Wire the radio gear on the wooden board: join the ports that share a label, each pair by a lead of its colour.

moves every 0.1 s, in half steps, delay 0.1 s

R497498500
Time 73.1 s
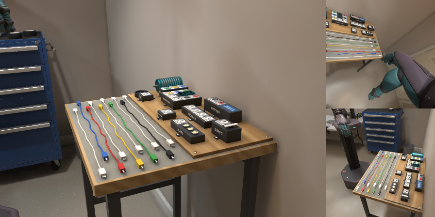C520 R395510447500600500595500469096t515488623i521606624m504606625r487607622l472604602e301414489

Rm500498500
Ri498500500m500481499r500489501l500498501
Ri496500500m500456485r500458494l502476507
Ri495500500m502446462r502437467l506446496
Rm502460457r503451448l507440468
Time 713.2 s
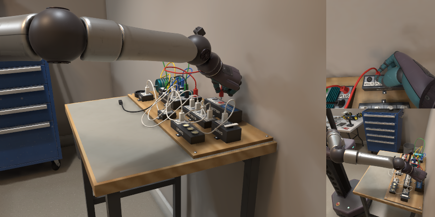C520 R547564485495577563600500508001t516536625i516558626m507545562r490543556l478542551e453510394

hold
R498504500504500494500
R496508500507500490500
R496512498
R496512500504500494500
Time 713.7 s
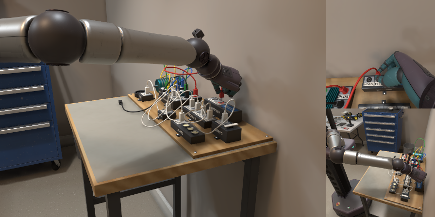C520 R547565485497576565600497508001t516536625i516558626m507545562r490543556l478542551e453511393

R496512500502500496500
R496512498502500496500
R496510496502500494500
R496508494500500494500
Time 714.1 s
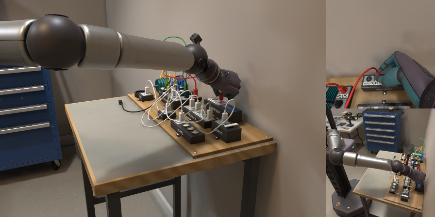C520 R547567485499575566599494508001t516536625i516558626m507545562r490543556l478542551e453513392

hold
R496504498500500498500t501515495i503486495
Rt501517494i503483494
Rt501519493i503481493
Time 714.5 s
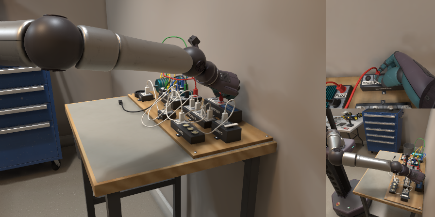C520 R547567484501575566599492508000t517536625i517558626m507545562r490543556l478542551e452513391

Rt501521491i503479491
Rt501523491i503477490
R496504500500500498500t502528487i504472486
R496506498504502494500t502529487i504471486
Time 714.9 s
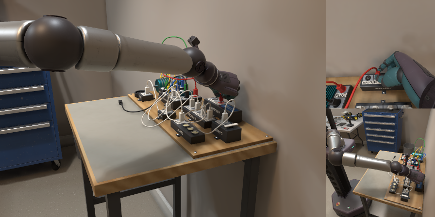C520 R547568484501575566599492508000t517537624i518557626m507545562r490543556l478542551e452513391

R494510498505500490500
R494516498505490488500t503528487
R494518500501492488500
R494520502500502492500
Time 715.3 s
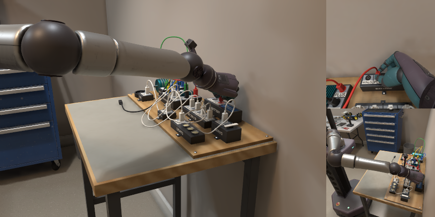C520 R546568484504573568598486510000t517537624i516557626m507545562r490543556l478542551e451515389

R492520504498514496500
R489522511498510500500
R492518504500500502500t499527488i506470486
R496514498500494502500
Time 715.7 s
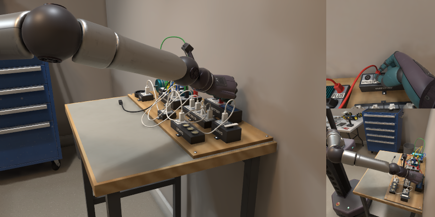C520 R546570484510573568598482505000t519538624i516558626m507545562r490543556l478542551e452509391

hold
R496512498
hold
hold
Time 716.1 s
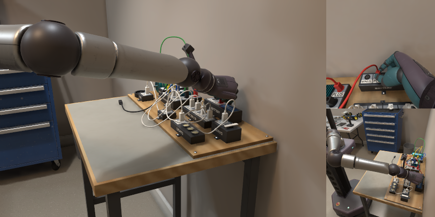C520 R547570484508573568598482507000t519538624i516558627m507545562r490543556l478542551e451515389

hold
R494512498498498498500t498526488i506468484
R494514498498498496500
R492514502
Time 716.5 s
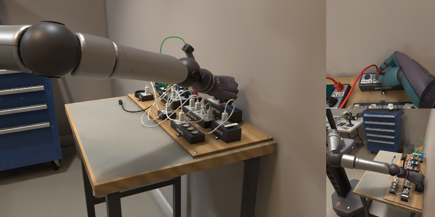C520 R547570484508572568598481508000t519539624i516559627m507545562r490543556l478542551e451516388

R494512506498500500500
R498506504497500516500
R502500502498500530500t497520492i504475489e505542512
R502498500498500530500t499507498i501491498
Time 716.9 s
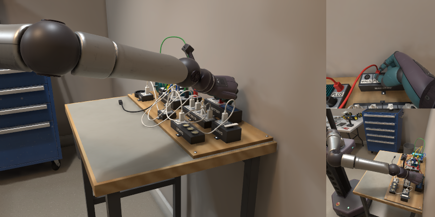C520 R547570484507573568598484507000t519538624i516558626m507545562r490543556l478542551e451515389

Rt501500500i500502500
Rt501498499i500504500
Rt501497499i500505499
Rt498493500i499506499m500499505r500498504l500498504
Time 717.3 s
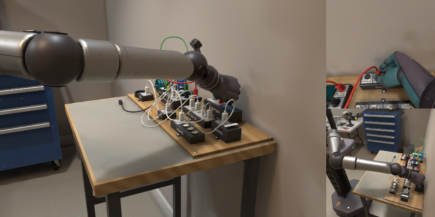C520 R547570484499574568600495508003t519535624i516561627m507545562r490543556l478542551e452520390

Rt497494500i499504499m500499504r500499504l500499503
Rt496497501i499501500m499499508r500498507l501498506
R498494498i500499500m499500505
R499482490i500498500m500501504r500500504l500500503
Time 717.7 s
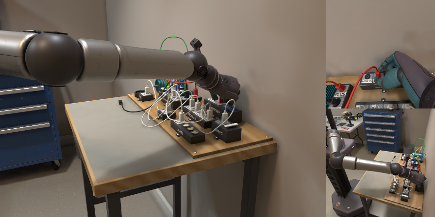C520 R547570484499574568600495508010t516529624i515566626m506544569r490541562l478539556e452520390

R501464478m500500502r500500502l500500502
R498438462m500500502r500500502
R489416453t500503499i500498499m500499503l501500502
R457414459500498500500t500502500i500498500m500500502r500500501
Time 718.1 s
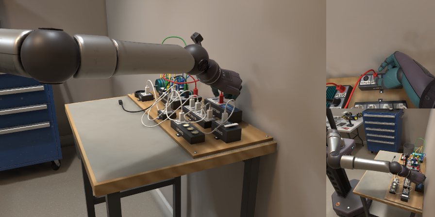C520 R547562479499574568600495508008t515530625i515563625m506544573r490540565l479539559e450516386

R422424471500496502500t500501500
R389450485498494502500m500500501
R371468494498494502500
R364484500498492502500
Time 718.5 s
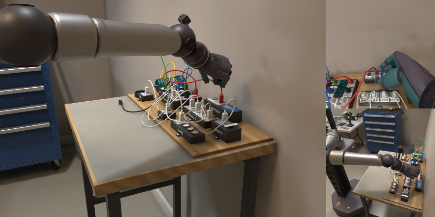C520 R535552475497574567599495509006t515531625i515562626m506543574r490540566l479539560e445508378

R360492505498492502500
R360498507500492502500
R360500511500492502500
R361504519498492504500
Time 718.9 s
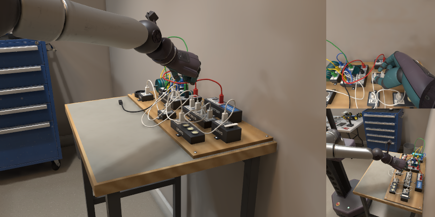C520 R513551476494574567599496513006t515531625i516562626m506543574r490540566l479539560e435495370

R363510528498492504500e466440494
R366518540498492504500e481484489
R373522552500492504500e499536482
R384526567500492502500e521572489
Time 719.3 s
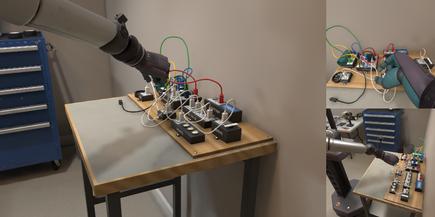C520 R491553480490575565598498517006t515531625i516562626m506543574r490540566l479539560e429485367

R397532578498492502500e543590507
R409540592498492500500
R420548601498492500500
R430558600500494500500e572600568
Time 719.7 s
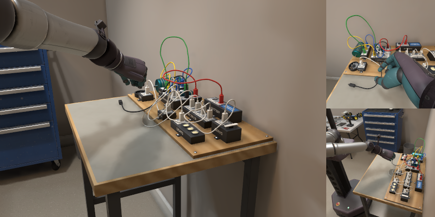C520 R473560495486576564598499522006t515531625i516562626m506543574r490540566l479539560e437502369

R438566596500494502500e567606574
R451570581
R462568564
R475558544500498500500
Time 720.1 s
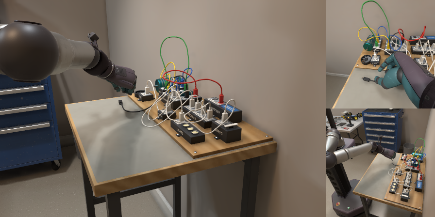C520 R465569508484575564597500525006t515531625i516562626m506543574r490540566l479539560e445515378

R484548527
R491530515
hold
hold
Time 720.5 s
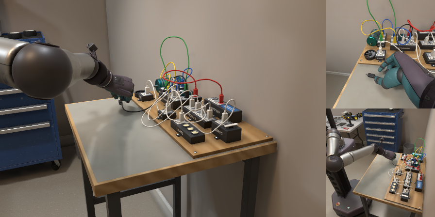C520 R462577513483575564597500525006t515531625i516562626m506543574r490540566l479539560e448524384

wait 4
R500498498
hold
hold
R497512514500498500500
R494524528
R490532535
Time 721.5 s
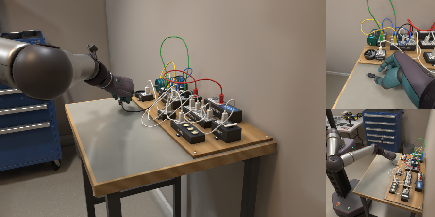C520 R462578514483575563597500526006t515531625i516562626m506543574r490540566l479539560e449526386

R490532529498498500500
R493526516
R495518508
R498510502
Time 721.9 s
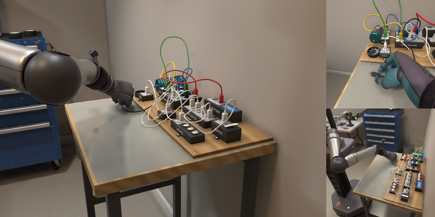C520 R461583518482576563596501527006t515531625i516562626m506543574r490540566l479539560e450529389

R500504500
hold
Rt499505500i500494500
hold
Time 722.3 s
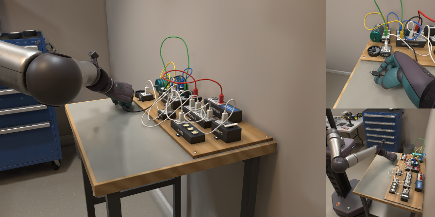C520 R461584518482576563596501527006t516531625i516562626m506543574r490540566l479539560e451529390

Rt499506500i501493500
Rt499506499i501492499
Rt499503499i501494499
Rt500511496i502488495m500500498r500500499l500500499
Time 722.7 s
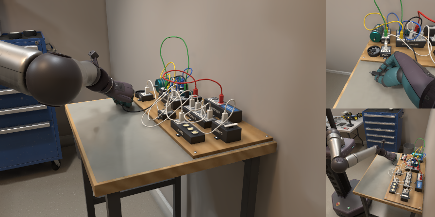C520 R461583518482576563596500527001t516535625i516558627m506543574r490540566l479539560e451529390

Rt501519493i503480492m500500497r500500497l500500497
Rt502526490i505476489m500500497
Rt502525490m500500497r500500497l501500497
Rm500500497r500500497
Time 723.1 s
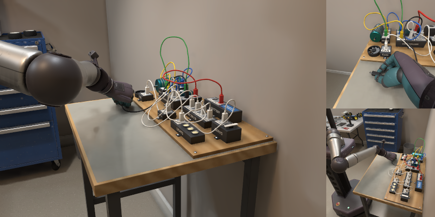C520 R461584518482576563596501527000t516535625i516556626m506543571r490540563l479539557e451529390

Rm500500497l501501498
Rm500500497r500500497l500500498
hold
Rm500500497r500501497l500500498
hold
R500494500m500500497r499501498l500501498
R500480498e500492496
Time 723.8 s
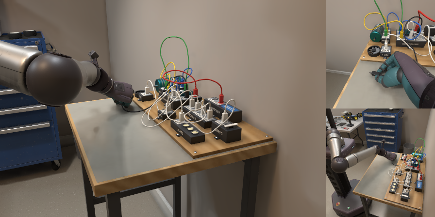C520 R461584518482576563596501527000t516536625i516556626m507544565r491541558l479540553e451529390

R505458492496498498500
R511432483488496495500t501517494i503483493m500501498r500501499l500501499
R522414469477492491500t500511496i502489496
R533404454467488488500t500512496r500502499e492310500
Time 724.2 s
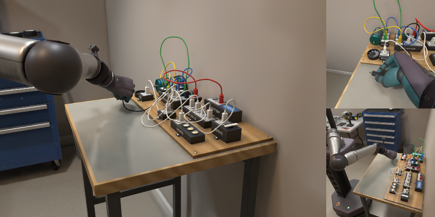C520 R463577517482578560596500528000t516536625i516557626m507545563r490542556l478541551e451524390

R542406441461484486500t501513496i502487496e474304500
R550414435459484486500t502516495i503484494e460320500
R552424433459482484500t501513496i502487495
R552434433459484484500t501512497i502488496
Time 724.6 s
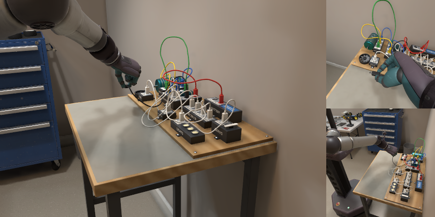C520 R470563507485590540593500536000t516536625i516557626m507545562r490543556l478542551e449494390

R552442437459484482500t501512496
R554448441459484482500
R561454448461482480500e475448514
R567458456461482480500e485464519
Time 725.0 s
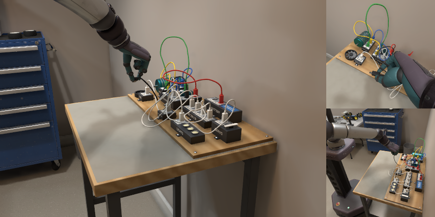C520 R479554496491598518590500544000t516536625i516558626m507545562r490543556l478542551e441475391

R572462466461482478500e496474526
R577468475460484476500e504480538
R581474485460484474500
R584480495462484474500t501514496i502485495
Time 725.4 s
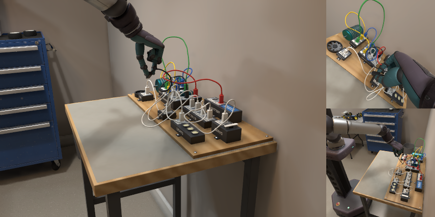C520 R492549489503600495585500553000t516536624i516558626m507545562r490543556l478542551e439469395

R586484505462484474500t502516494i503483493
R589488513462484474500t502518493i503481492
R589494521464484472500t503521492i504479491
R590500527464484470500t503523491i505477490
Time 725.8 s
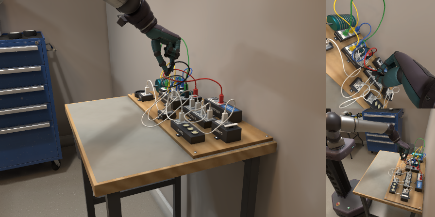C520 R507546489517595476580501560000t516536624i516557626m507545562r490543556l478542551e443468404

R592508528466482470500t503524491i505476490
R596518528466482470500e535540576
R600532526468484468500e537552574
R602550522468484468500e536564572
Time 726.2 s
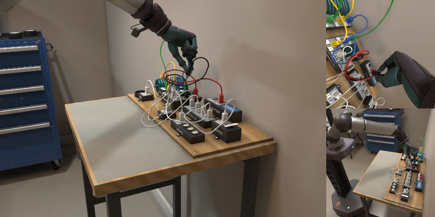C520 R523547493535585460574501567000t516536624i516557626m507545562r490543556l478542551e447472417

R591564516472484470500
R575570507476486473500
R554566501483490481500
R536556496
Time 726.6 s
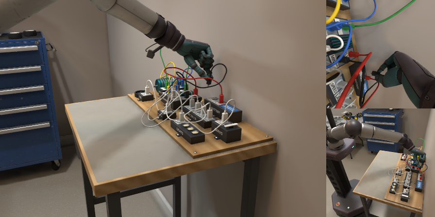C520 R538557496551571451569501573000t516536625i516557626m507545562r490543556l478542551e453482428

R522542495
Rt502517494i503482493
Rt501511497i502488496
hold
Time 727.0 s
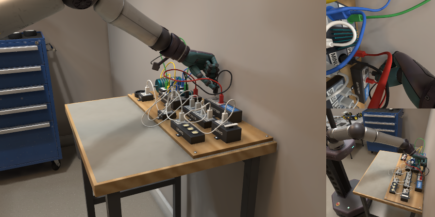C520 R542563495554568450567501574000t516536625i516557626m507545562r490543556l478542551e455487431

Rt501512496
hold
hold
hold
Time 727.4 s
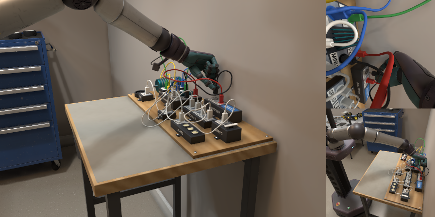C520 R542563495554568450567501574001t516535625i516557626m507545562r490543556l478542551e455488431

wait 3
R498504500504500496500
R498512500506500494500
R498516498
R498514498504500496500
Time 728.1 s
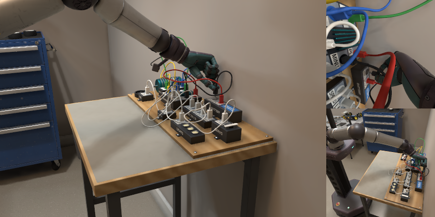C520 R542564495555568451567499574001t516535625i516557626m507545562r490543556l478542551e455488431

R498512498
R496510498504500498500
R496510498506500496500
R496510496506500496500t502513496i502487495
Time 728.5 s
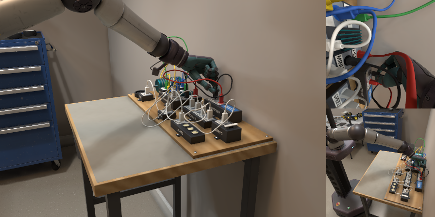C520 R542566495556568452567496574001t515535625i516557626m507545562r490543556l478542551e455489430

Rt503515495i503484494
Rt504517494i503482493
R498506498502500500500t504520493i503480492
Rt504522492i504478491
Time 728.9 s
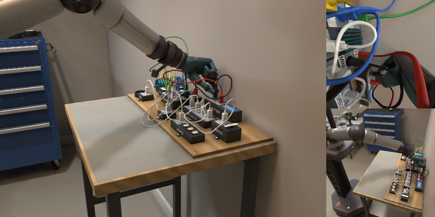C520 R542567495558568454567493574000t515536624i516557626m507545562r490543556l478542551e456490430

Rt505524490i505476489
R498504498
R496506496502498498500
R496508494505496492500
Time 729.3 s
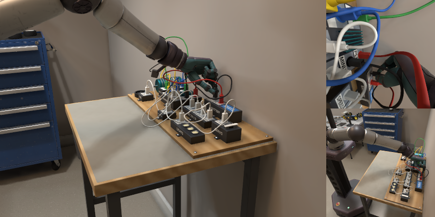C520 R542567495558568454567492574000t514537624i516557626m507545562r490543556l478542551e456490429

R494512492509500487500
R494516494511510485500e508528494
R496518494511508489500
R496518496508494494500t506522491
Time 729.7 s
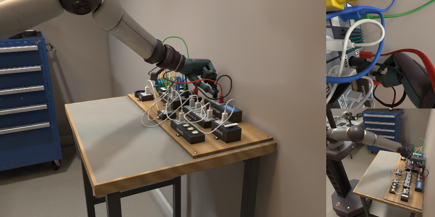C520 R542568495562566457567486573000t514537624i516558626m507545562r490543556l478542551e456491428

R498520494504488498500
R498520494500494500500
R500520494500502502500
Rt509521492
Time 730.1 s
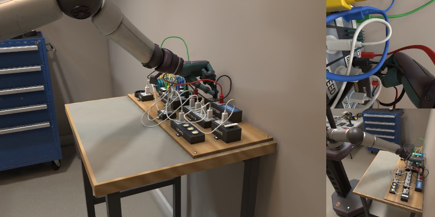C520 R542568495565565460564481574000t513538624i516558626m507545562r490543556l478542551e457492426

hold
hold
R498508498492500506500
R500504500487500513500
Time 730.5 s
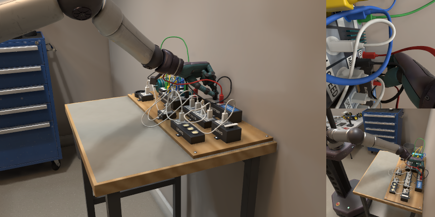C520 R542569495564565459565481573000t513538624i516558626m507545562r490543556l478542551e457493426

R500502502481500517500
R500500502481500517500t506516494i503481493
R498500500487500513500t502506498i501494498
R498502500493500508500t499500500i500502500
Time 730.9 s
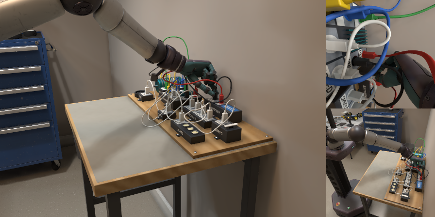C520 R542569495559566453566493574000t515537624i516558626m507545562r490543556l478542551e456491430

Rt499498500i500504500
Rt499496500i499505500
Rt501494499i499506499m500499505r500498504l500498504
Rt501495500i499503499m500499504l500499503
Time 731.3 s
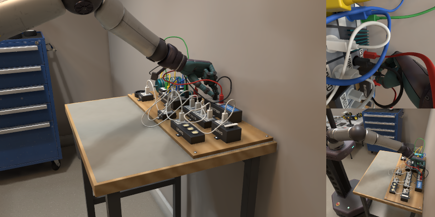C520 R542570495557566452566497575007t514532624i515564626m507544564r490543557l478541552e456490431

Rt501498500m500499507r500498507l501498506
R500496498500500502500i500499500m500500504r500500504
R500490496507500510500r500500504l501499504
R502482494515500521500m500500502
